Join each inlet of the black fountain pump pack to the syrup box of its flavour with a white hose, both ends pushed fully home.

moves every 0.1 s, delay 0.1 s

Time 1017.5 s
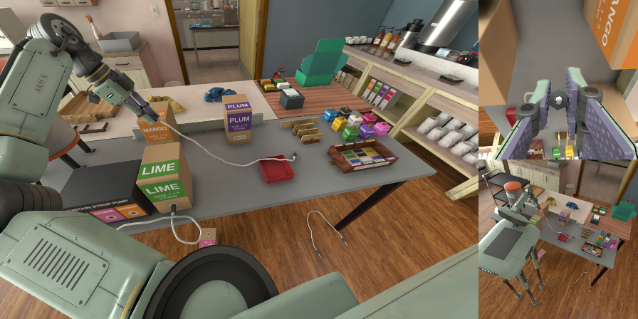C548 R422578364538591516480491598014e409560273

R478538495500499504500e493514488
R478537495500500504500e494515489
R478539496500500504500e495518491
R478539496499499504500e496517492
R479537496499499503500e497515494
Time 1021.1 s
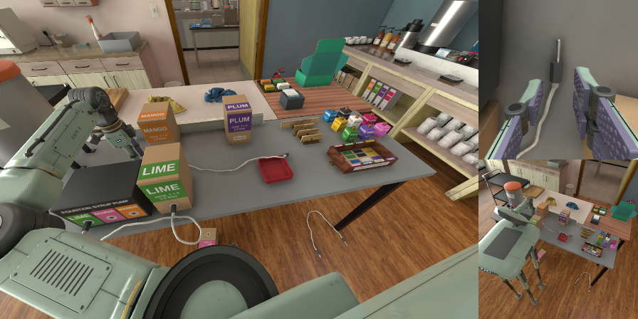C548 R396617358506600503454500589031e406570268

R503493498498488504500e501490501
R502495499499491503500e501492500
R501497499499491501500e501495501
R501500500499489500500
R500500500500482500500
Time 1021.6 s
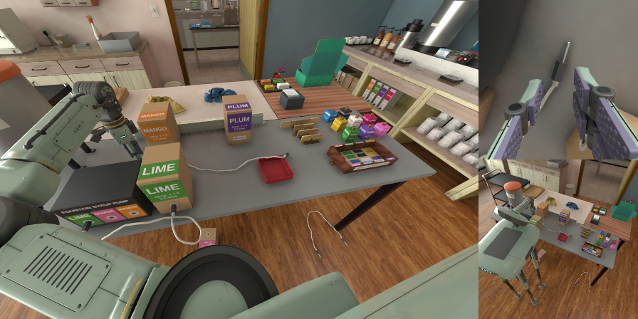C548 R397614357500600500436500577031e406566268

R500500500500475500500
R500500500500467500500e501495499
R500500500500462500500
R499500500500460500500
R500500500500460499500e500498499
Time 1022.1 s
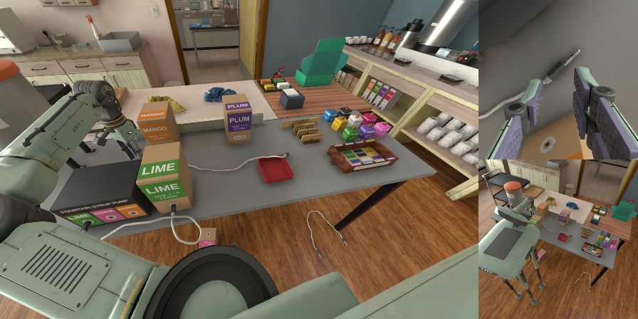C548 R397613357500600500405500532031e407564268

R500500500500459500500
R500500500500459500500
R500501500500459500500e501495499
R500500500500459500500
R500499500500460500500
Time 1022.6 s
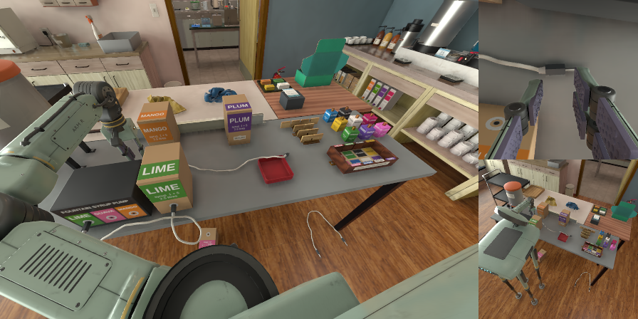C548 R397614357500600500409500459031e407563268

R500500500500460500500e501495499
R500500500500459500500
R500500500500459500500
R500500500500459500500e501495499
R500500500500460500500
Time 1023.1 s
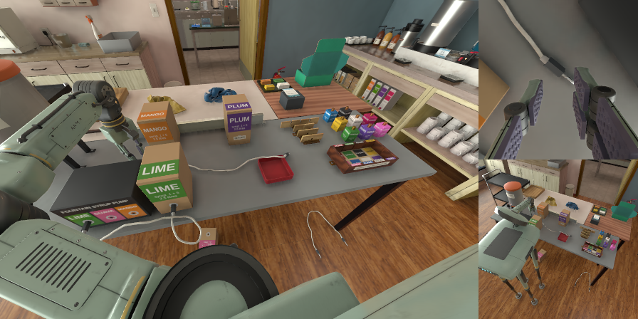C548 R397614358500600500460500409031e407561268

R500499500500465500500
R500500500500473500500
R500500500500482500500
R500500500500489500500
R500500500500495500500
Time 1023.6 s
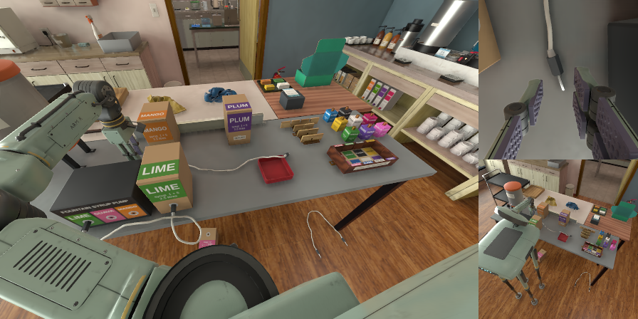C548 R397614357500600500509500400031e408559268

R500500500500498500500
hold
hold
R501504501500498501500
R503510502500495501500e500500501
R506518503500491502500e500501503
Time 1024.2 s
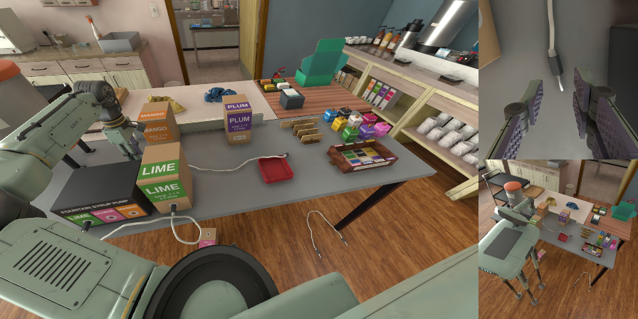C548 R397614358499600500513500401031e408559268

R508524504499487504500
R508528504499486504500
R507529504499488503500
R504524503500492502500
R502520502500496501500
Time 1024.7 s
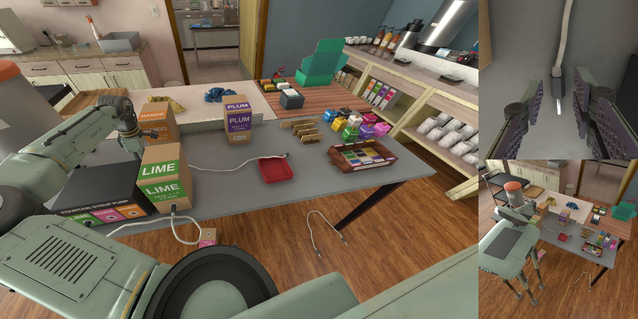C548 R401627359494600498534500406031e408563271

R500513500
R500507500
hold
hold
R500502500500500500469
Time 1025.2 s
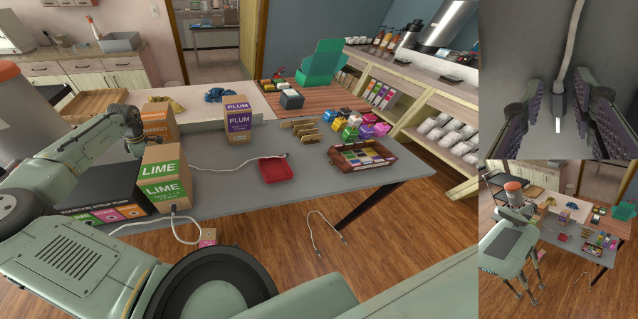C548 R401633360494600497537500407031e407566272

hold
hold
hold
hold
hold
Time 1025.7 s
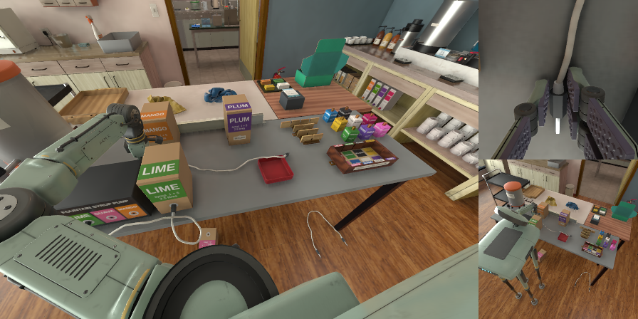C548 R401633360494600497537500407017e407566272

hold
hold
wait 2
R499499500500502500500e501495499
R499497500501505499500
R500492500501509497500
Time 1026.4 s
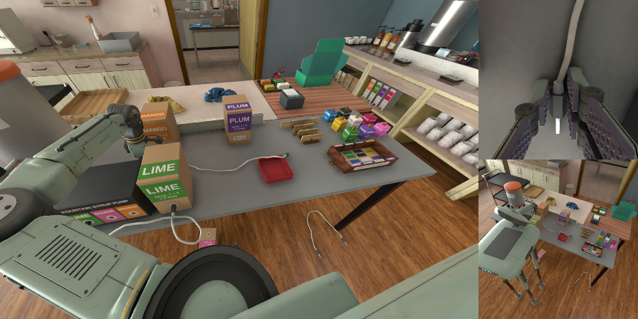C548 R401633360494600497536500407016e407565271

R500488501501513496500
R500486501501516496500
R501486501501517495500
R501487500502518495500
R501490500502519496500
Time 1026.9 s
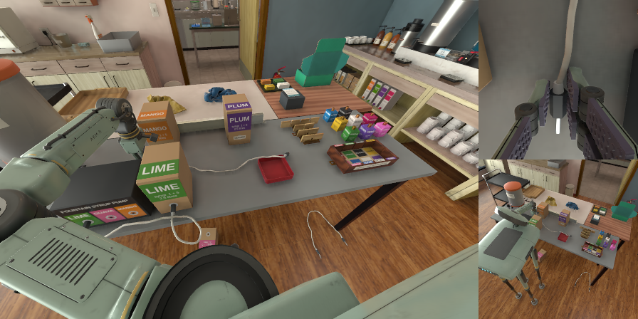C548 R401626360500600500513500401016e407565270

R502494500503519497500e498501497
R502496501503520497500e499500496
R502497501503519498500
R503497501503519498500
R503496501504520498500
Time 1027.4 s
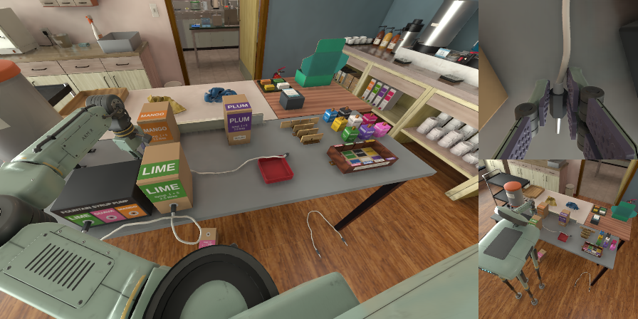C548 R402623360507600504478505403016e406566268

R503497500503519498500
R503497500503520498500
R503497501503520498500
R502497501504519498500e499503499
R503497501504519498500
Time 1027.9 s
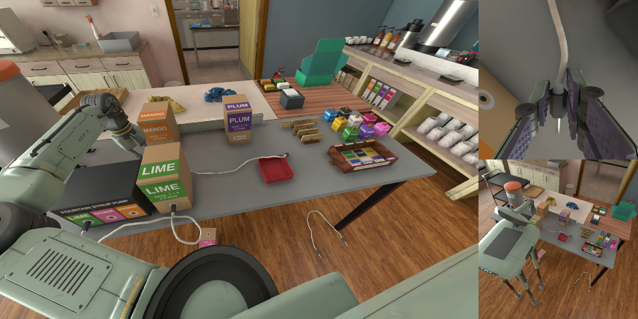C548 R404622361512599507445512417016e406569267

R504498501504520498500
R506500501503519499500
R509501501504519500500e500501499
R512502502505519502500
R514503502506519502500
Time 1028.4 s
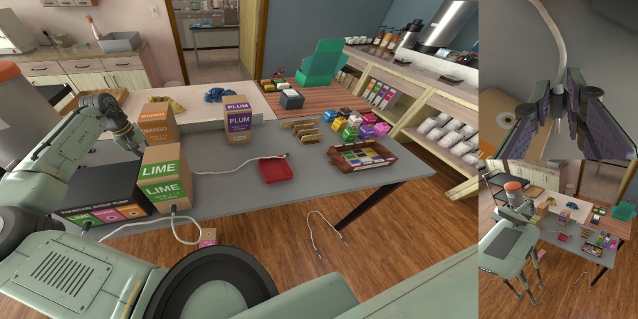C548 R407621361517598508420519443016e405571267

R515504502506518502500
R513505502505516502500
R512504502504515502500
R509503501503511501500
R506502500502506501500
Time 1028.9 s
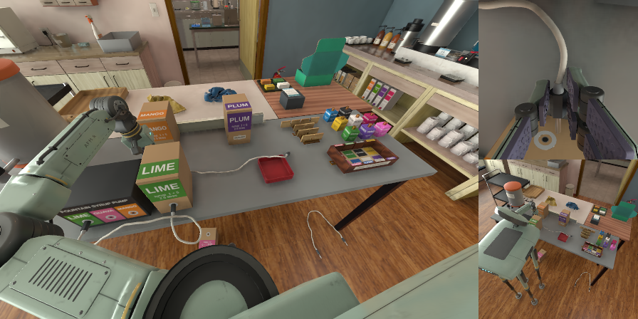C548 R414622363516598512406519472016e405573265

R502501500501503500500
hold
hold
hold
R500500504501499500505
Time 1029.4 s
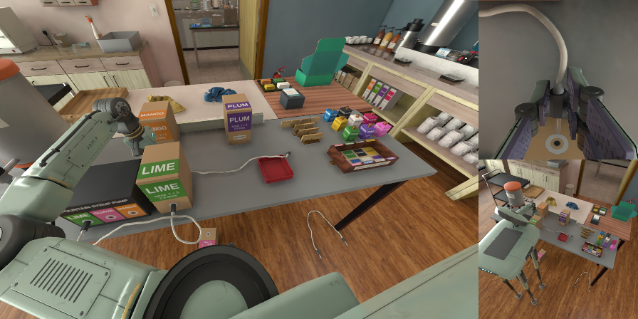C548 R415623363517598513404519478016e405574265

R499500507
R498500509501500501500
R498500509e502495508
R498500510
R498500510501500500500
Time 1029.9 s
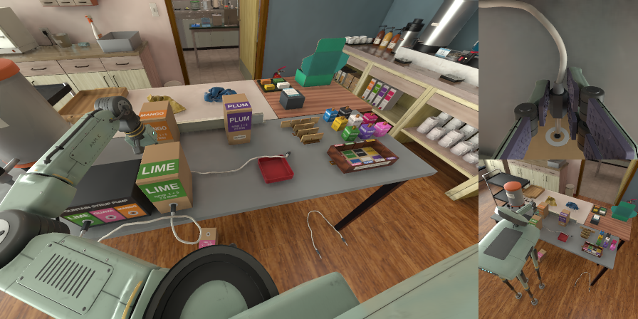C548 R414623366516598514404519478017e405574267

R498501508503499501500
R498500506506499501500
R498500505508498502500
R498499506509498502500
R498499509
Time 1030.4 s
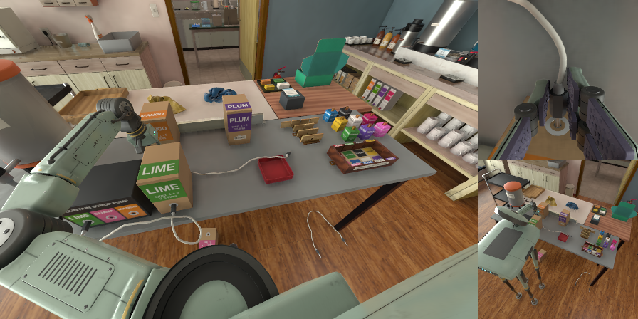C548 R414624370514597521404519478017e405576267

R497498512
R497498514
R496499516
R497499512
R498499507
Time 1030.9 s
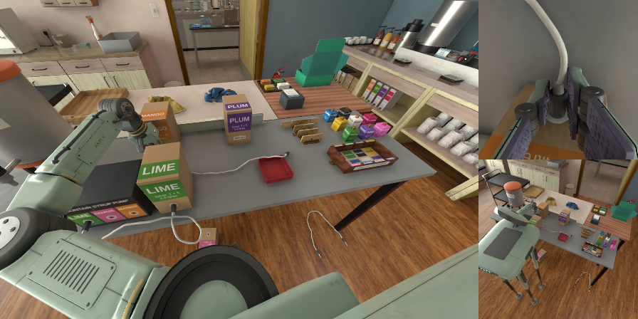C548 R413624374514596525404519478017e406577270

hold
hold
R499499502
R500499499
hold
R500499499
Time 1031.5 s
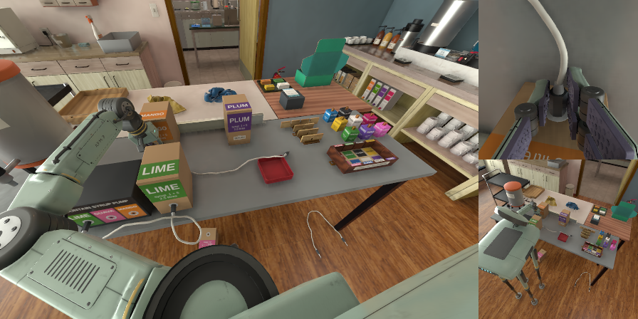C548 R413624374513596525404519478017e406577269

hold
hold
R500499500500500500514
hold
R500499501
hold
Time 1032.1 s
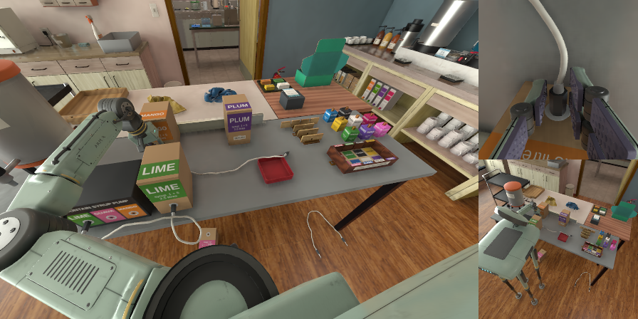C548 R413624374513596526404519478026e406577269

hold
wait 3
R499497499e499495497
R499493497
R498485495
R498478494500501501500
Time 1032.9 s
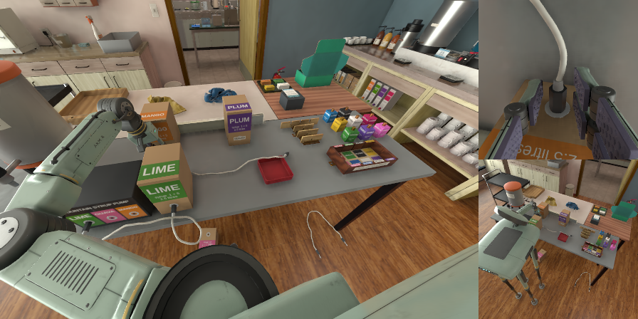C548 R412623374513596526404519478031e406576268

R499467493500503502500
R501459491500505503500e501478495
R504454491500507505500e503470498
R508453492500508506500e504471499
R517458495500509506500e505475501
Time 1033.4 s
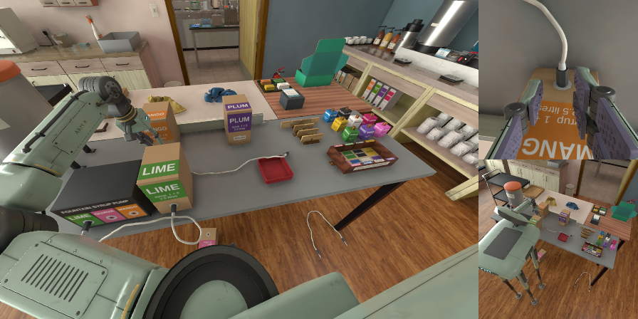C548 R412605370510596525402514484031e406566266

R527464498500509506500e506477504
R537474501501509506500e507480508
R544481504502508505500e507484509
R549487506502507504500e507488512
R552489507502506504500e508489515
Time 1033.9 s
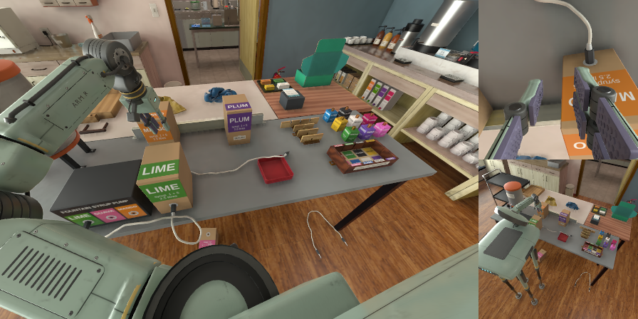C548 R428587369503596526400503500031e409554269

R555491507502506504500e510488518
R553492506502506504500e511488519
R553494506502507503500e512489520
R555497505502507502500e514490523
R554503504501507501500e514494523
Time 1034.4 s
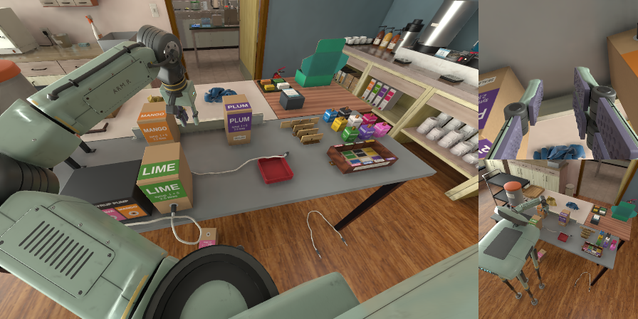C548 R456583373499595530401495512031e415548278

R555505503500508501500e515498527
R555508503500508500500e515511533
R554510502500507500500e516513534
R555511502500508500500e520507532
R555510502499508500500e523501530
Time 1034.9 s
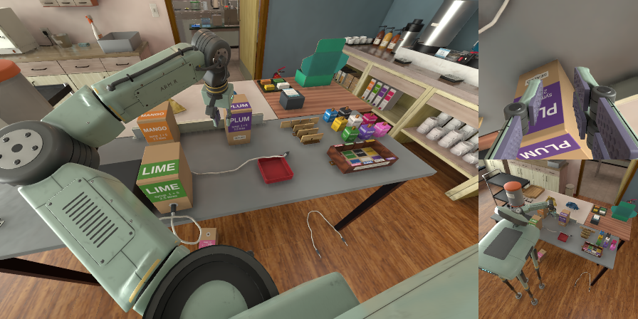C548 R485586375501595530403493525031e423549294

R555510502499508500500e526499529
R555511502499508500500e528499529
R553514501499507500500e529501528
R553517501498507500500e531504528
R551522500497507500500e532507527
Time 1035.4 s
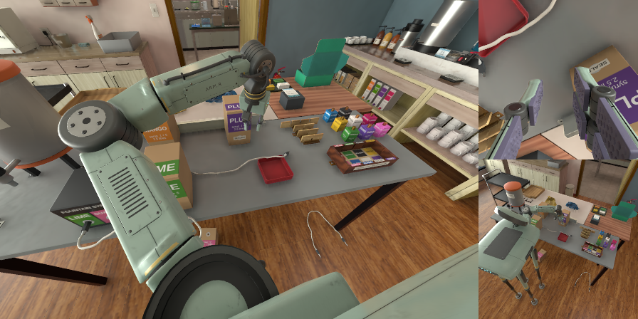C548 R514592376504596528408493538031e437549310

R547525499496507501500e533510526
R546529498495507501500e534512525
R543530499495507501500e533513522
R535526499496506501500
R529521499497504501500
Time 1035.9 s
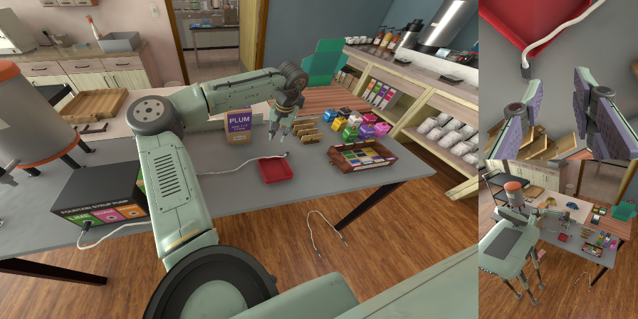C548 R539605375506598520413495550031e455554323

R519514499498503500500
R511509499
R505503500499501500500
hold
hold
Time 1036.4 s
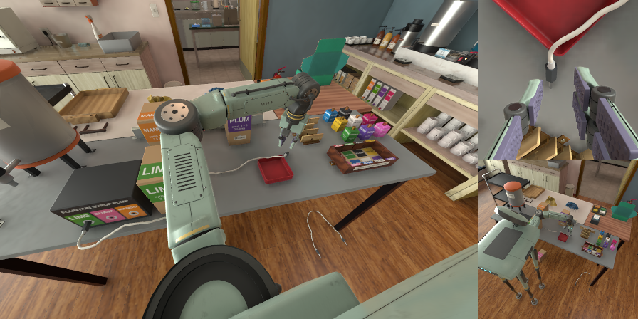C548 R549613375505599515416496554031e463558328

hold
R504503494
R511507488500500501500
R519512479500500503500e515498504
R525515473499499504500e522498506
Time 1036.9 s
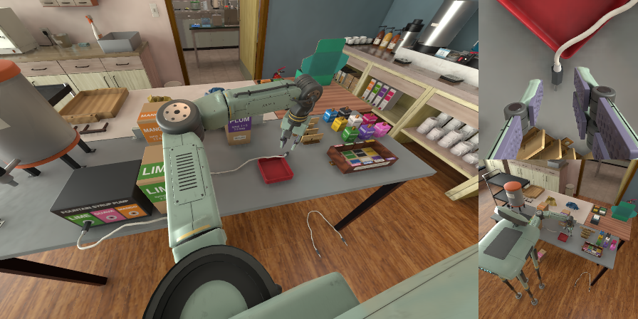C548 R551614373505599515416496555031e465558328

R527518470499499505500e525500507
R525519472499500504500e526503507
R516522479499500503500e517506505
R508523486e508507503
R499520492e500509502
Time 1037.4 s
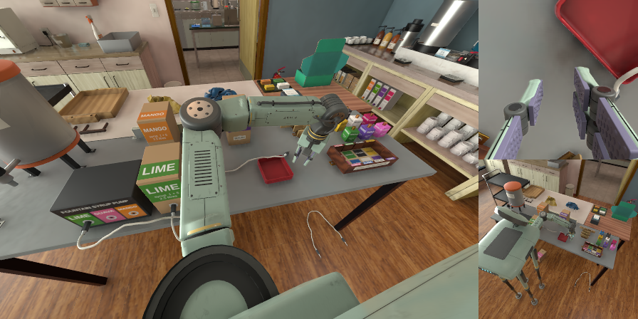C548 R563623359498599514416490554031e476559332

R494516495e493507500
R489509499500500500500e490505499
R485503501e486501497
R484500501
R483500501
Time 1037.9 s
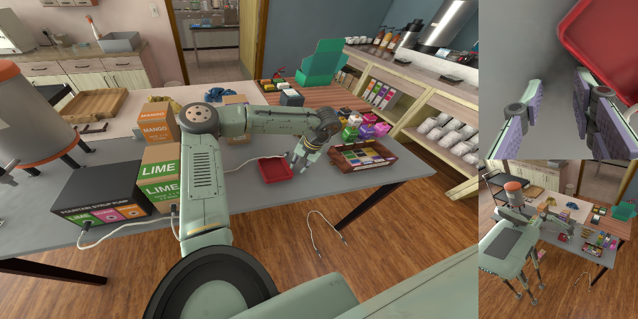C548 R559630357497599513416490554031e473562331

R484500501
R484500502
R488500501
R492499500
R497496500
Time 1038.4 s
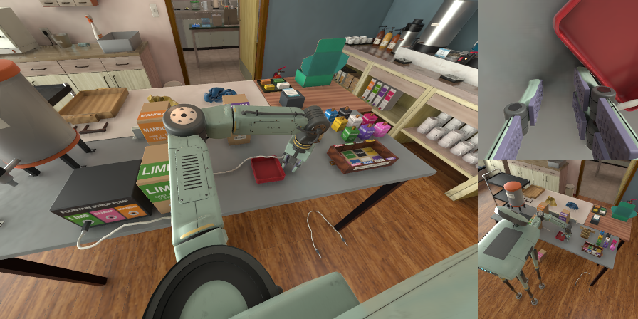C548 R551630358497599513416490554031e465562329

R500492501
R501485504
R502479507499501500500e504489499
R501477516496502499500e506491500
R500480525494502499500
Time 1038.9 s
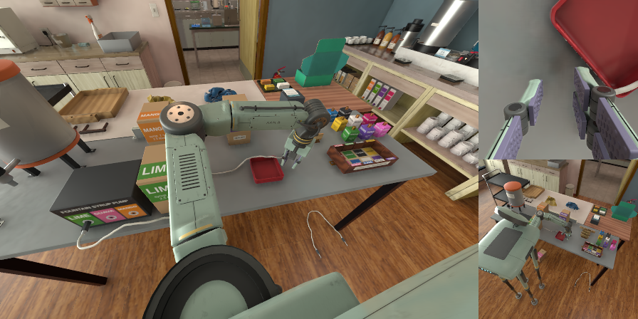C548 R551624359497599513417491554031e465559329

R499484532493502499500
R499487532493503499500
R498490526495502499500
R499494517497501499500
R499497508
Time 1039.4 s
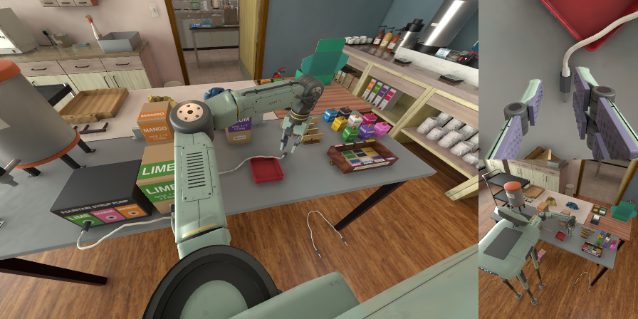C548 R550616374500600501419499559031e471560331

R500499502
hold
R500500500500500500500
hold
hold
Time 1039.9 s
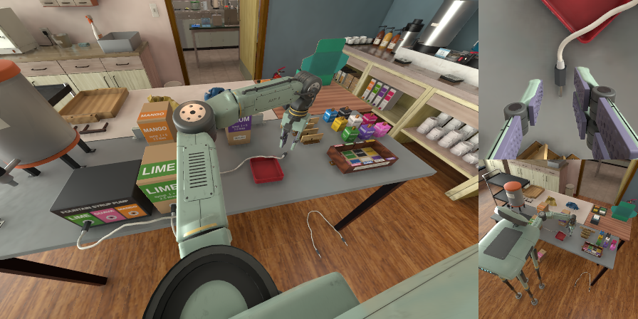C548 R550615376500600500419500559031e472560331

R500503500498500501500
R500507501497500503500
R499513501494499505500e515503504
R499517501493499505500e516505504
R498520501494499504500
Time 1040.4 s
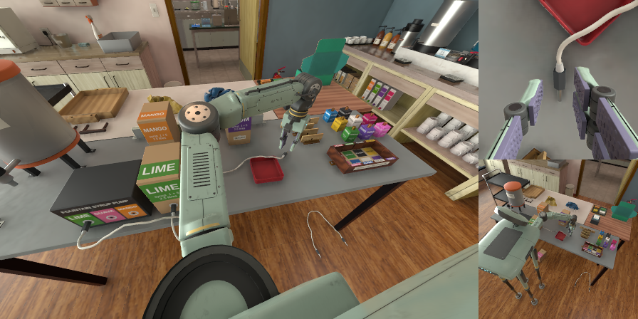C548 R550618376497600495419500558031e475562332

R498521500496499503500
R498519499
R499517498
R499512498
R499508499500500500500
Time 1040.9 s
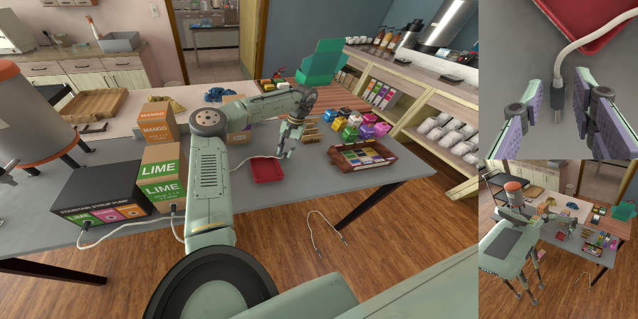C548 R549628376492599488418500557031e478567333

hold
hold
hold
R500500500500500500469
hold
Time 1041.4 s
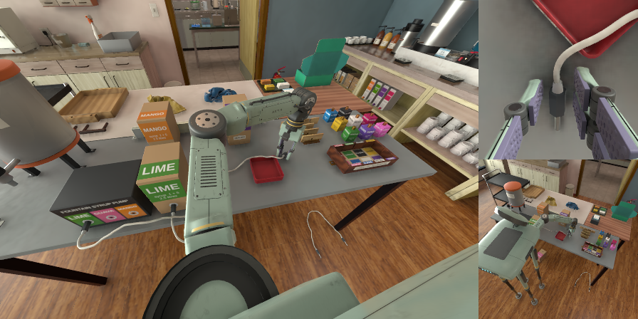C548 R549630376492599488418500557031e478568334

hold
hold
hold
hold
hold
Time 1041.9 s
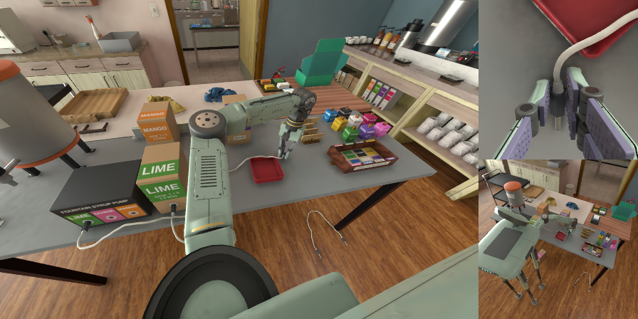C548 R549630376492599488418500557015e478568334

hold
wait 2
R500497500
R500494500
R498488502502501499500
R495482505503501498500e492488497
